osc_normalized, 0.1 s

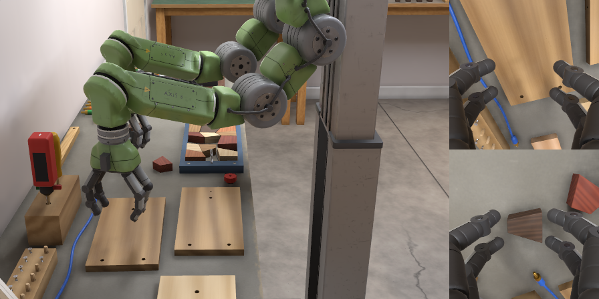R 437 -74 65, 0 0 -100, -88 47 0, 52, tips 19 -34 146, 18 34 146, -18 34 147, -18 -34 147. L 396 318 90, 0 0 -100, -96 29 0, 65, tips 19 40 146, 18 -41 147, -18 -41 147, -18 41 147. Base. Camera 189 1386 679, -1 -92 -40, -100 1 0

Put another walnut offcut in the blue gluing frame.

[-0.001, 0.001, -0.007, 0.000, 0.000, 0.000, 0.12, 0.000, -0.016, 0.000, 0.000, 0.020, -0.001, 0.000, 0.017, 0.000, 0.000, -0.015, 0.000, 0.000, 0.000, 0.000, 0.000, 0.000, 0.000, -0.02, 0.000, 0.000, 0.000, 0.000, 0.000, 0.000, 0.000, 0.000, 0.000, 0.000, 0.000, 0.000, 0.000, 0.000, 0.000]
